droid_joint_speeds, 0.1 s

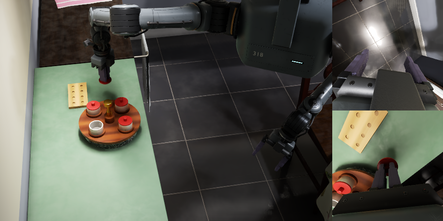R joints 108 39 104 106 62 7 44, 105 -675 966, 0 0 -100, -99 15 0, 12. L joints -52 5 -25 127 0 -55 11, 161 34 789, 26 -38 -89, -15 -92 35, 94. Torso joints 468. Base. Camera 1464 86 2193, -69 -25 -68, -34 94 0

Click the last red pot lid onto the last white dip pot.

[0.12, -0.43, 0.07, -0.09, -0.05, 0.21, 0.49, 1.00, 0.00, 0.00, 0.00, 0.00, 0.00, 0.00, 0.00, 0.00, 0.000, 0.000, 0.000, 0.00]
